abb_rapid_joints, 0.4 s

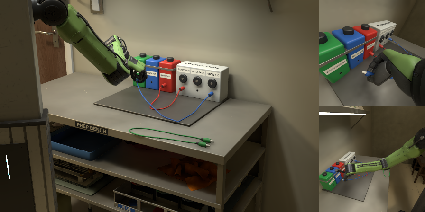R joints 11 38 93 -97 113, 483 -504 84, 37 -6 -93, -34 -94 -7, 11, tips 14 33 124, 24 58 125, 6 60 124, -10 43 56. Torso joints 735. Base. Camera -1408 -276 654, 92 -16 -35, -17 -98 0
MoveAbsJ [11.5,38.1,92.8,-96.7,112.7], vmax, fine, tool0;
g_MoveTo 10.6;
Set_thumb [14.4,33.2,124.0];
Set_index [24.4,57.7,125.4];
Set_middle [6.3,59.8,124.5];
Set_ring [-10.0,42.9,56.0];
Set_torso [735.5];
Set_base [0.0,0.0,0.0];

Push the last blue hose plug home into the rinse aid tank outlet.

MoveAbsJ [14.0,37.3,86.6,-96.9,126.8], vmax, fine, tool0;
g_MoveTo 0.0;
Set_thumb [18.7,63.6,110.9];
Set_index [20.7,41.2,118.5];
Set_middle [5.1,47.7,119.2];
Set_ring [-9.9,43.0,56.0];
Set_base [0.1,0.0,0.0];
